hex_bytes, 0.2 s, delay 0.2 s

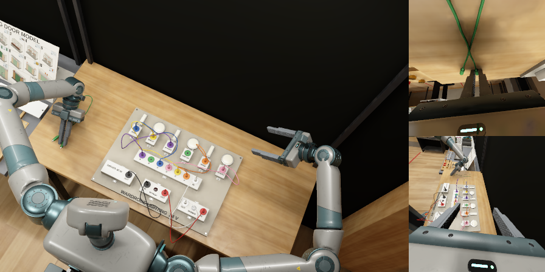R 361 1365 628, -66 59 46, 57 0 82, 100. L -440 1735 749, -21 70 -68, 95 0 -30, 10. Base. Camera 1751, 10 90 42, 99 -11 0

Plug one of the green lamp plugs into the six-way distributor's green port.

80280380580080080037F74F7FF74B818814811FFA800800800
